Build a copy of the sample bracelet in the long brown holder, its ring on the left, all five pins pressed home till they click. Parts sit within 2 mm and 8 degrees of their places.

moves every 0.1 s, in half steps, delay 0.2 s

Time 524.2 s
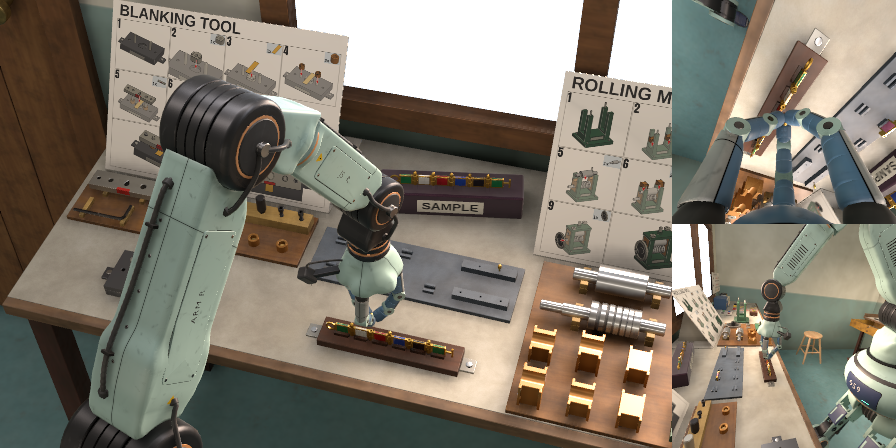C547 R498824510500600500531500595001t500493646i508504646m492504646e461695468

R496510496
R499510499
R500510500
R500510500
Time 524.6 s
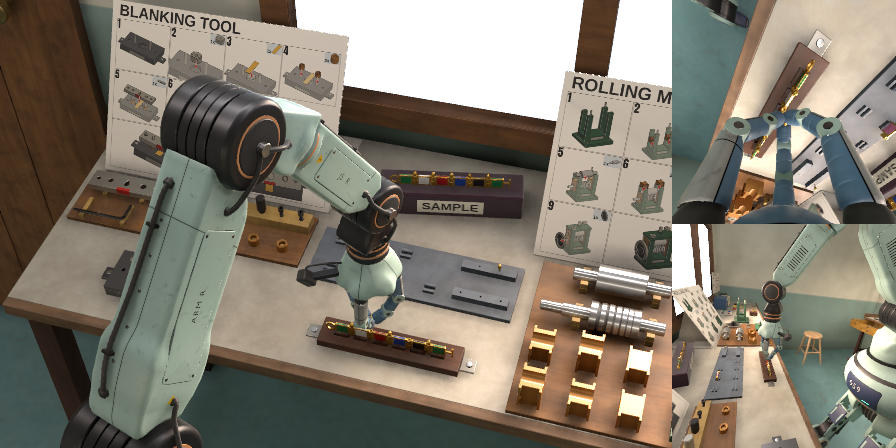C547 R497826509500600500531500595001t500493646i508504646m492504646e461696468

R500510500i487495492m512495493
R500510500
R500510500
R500510500
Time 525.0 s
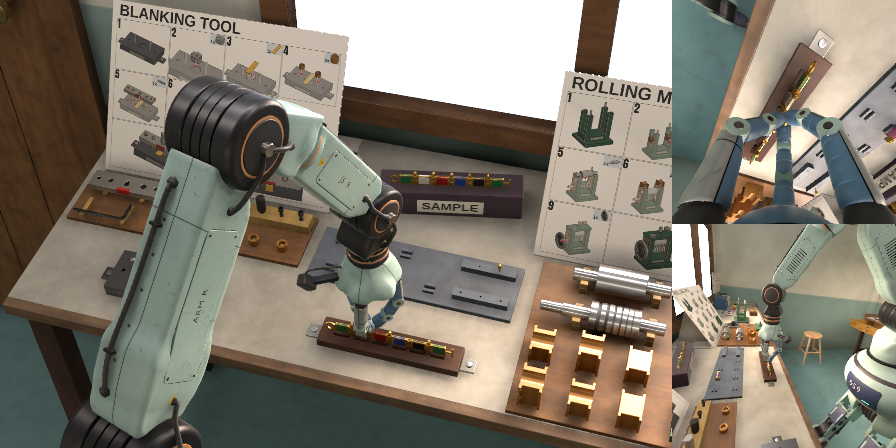C547 R497828509500600500531500595001t500493646i508504646m492504646e462697469

R500510500
hold
hold
hold
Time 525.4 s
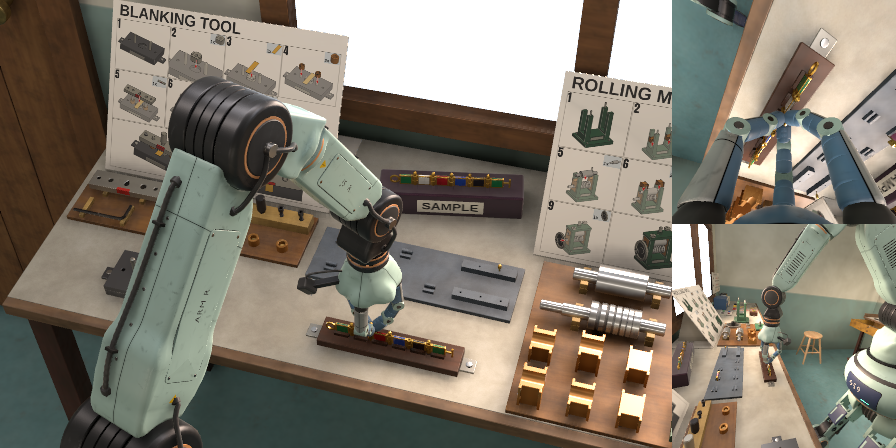C547 R497830509500600500531500595001t500493645i508504646m492504646e463698470

hold
Rt500504498i491497495m509496495
Rt500501500i497499499m503499499
Rt500499500i501501500m499501500
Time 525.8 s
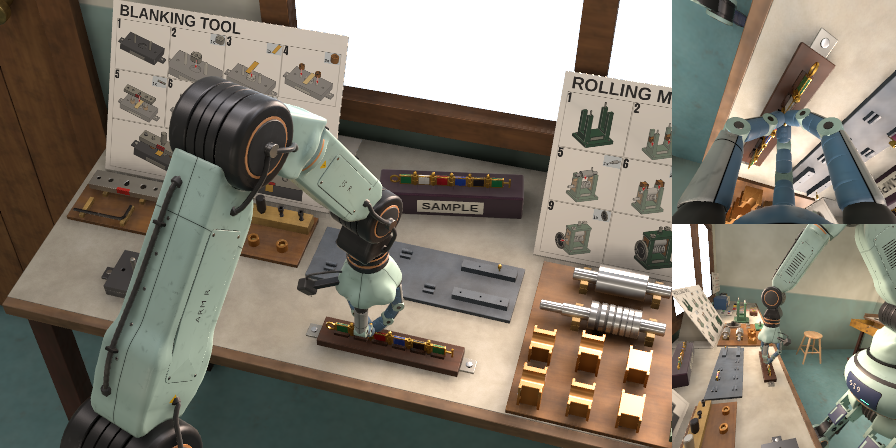C547 R497830509500600500531500595001t500493645i508504646m492504646e463698470

Rt500499500m499501500
hold
hold
R500500500
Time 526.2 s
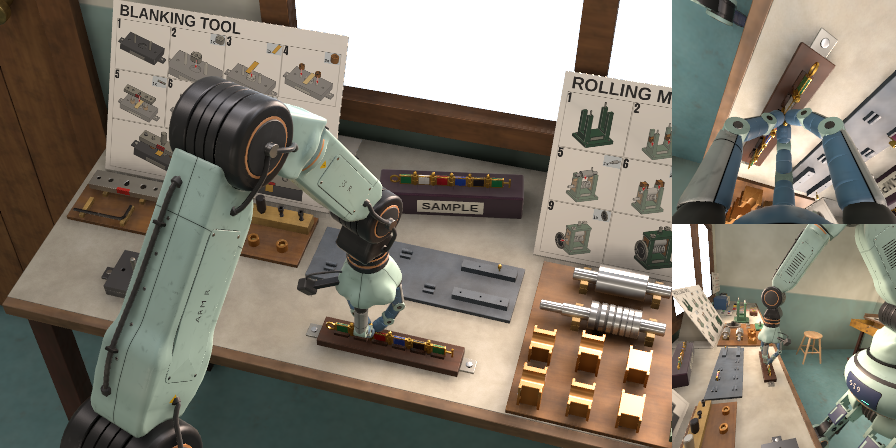C547 R497830509500600500531500595004t500491646i509505646m491505646e463698470

R500490500
R500482500t500500499
R500484500
R501490501t500499500
Rt500498501i501500500
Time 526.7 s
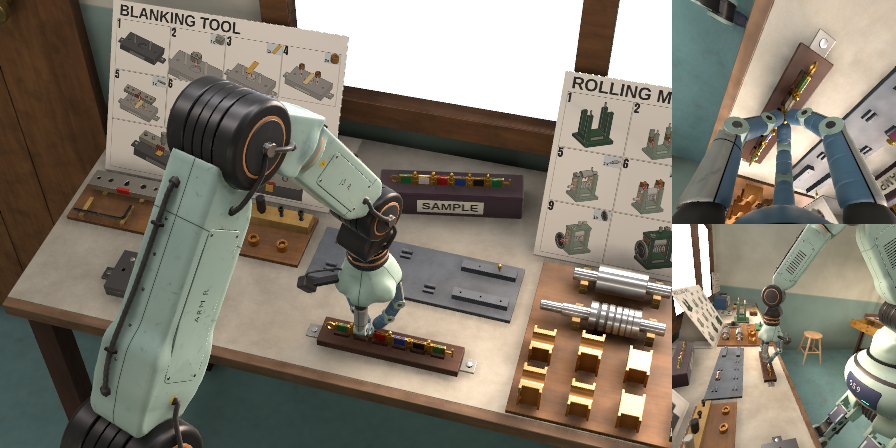C547 R497828509500600500531500595004t500491645i509505646m490506646e462696469

Rt500498501m499500500
R500500500t500503501i497498501m504498500
hold
Rt500504500
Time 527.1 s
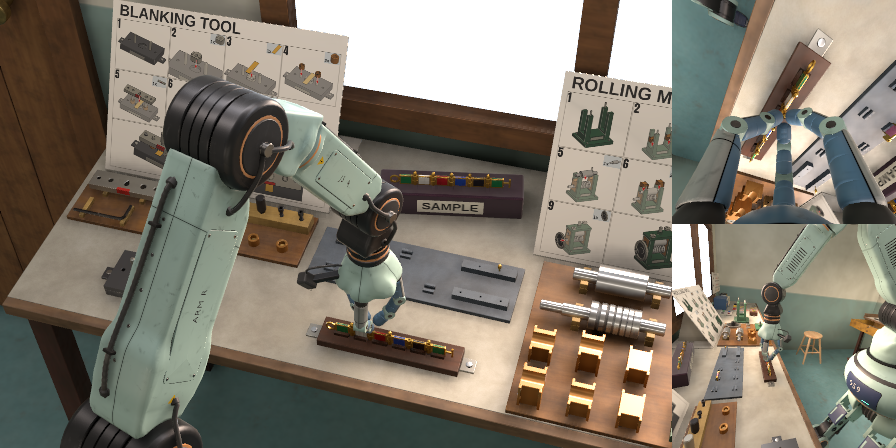C547 R497827509500600500531500595005t500490646i509505646m490505646e462696469

Rt500504500i495497500m504497500
Rt500504498i495497497m504497497
R500502500t500507496i490494494m509495495
Rt500512494i485492490m514492491
R500506500t500512494i486492491
